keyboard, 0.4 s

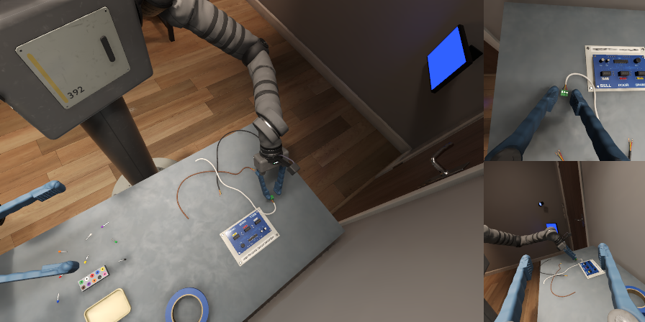R -244 430 74, 91 7 41, 41 3 -91, 124. L 199 732 251, 21 87 -45, -90 0 -43, 23. Camera 769, 12 89 44, 99 -13 0

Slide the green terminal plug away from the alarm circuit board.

L> d2 f13 s7
